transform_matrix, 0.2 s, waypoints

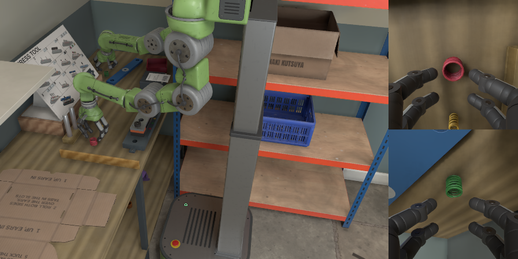R 684 -492 58, 34 -45 -82, 81 59 0, 40, tips 18 -28 147, 18 28 146, -18 29 147, -18 -29 147. L 508 62 38, 0 0 -100, 100 -10 0, 39, tips 18 27 147, 18 -28 147, -18 -27 147, -18 28 146. Base. Camera -97 1131 985, 13 -78 -62, -98 -19 3
right matrix: -0.486 0.807 0.337 0.684 0.667 0.591 -0.454 -0.492 -0.565 0.004 -0.825 0.058; gripper: 0.040; thumb: 0.018 -0.028 0.147; index: 0.018 0.028 0.146; middle: -0.018 0.029 0.147; ring: -0.018 -0.029 0.147
left matrix: 0.097 0.995 -0.005 0.508 0.995 -0.097 0.000 0.062 0.000 -0.005 -1.000 0.038; gripper: 0.039; thumb: 0.018 0.027 0.147; index: 0.018 -0.028 0.147; middle: -0.018 -0.027 0.147; ring: -0.018 0.028 0.146
base: 0.000 0.000 0.000

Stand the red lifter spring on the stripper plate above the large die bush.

right matrix: -0.486 0.807 0.336 0.684 0.667 0.591 -0.454 -0.491 -0.565 0.004 -0.825 0.058; thumb: 0.018 -0.029 0.147; index: 0.018 0.028 0.147; middle: -0.018 0.028 0.147; ring: -0.018 -0.028 0.147
left matrix: 0.097 0.995 -0.004 0.508 0.995 -0.097 0.000 0.063 -0.001 -0.004 -1.000 0.026; gripper: 0.031; thumb: 0.018 0.022 0.147; index: 0.018 -0.023 0.147; middle: -0.018 -0.021 0.147; ring: -0.018 0.023 0.146
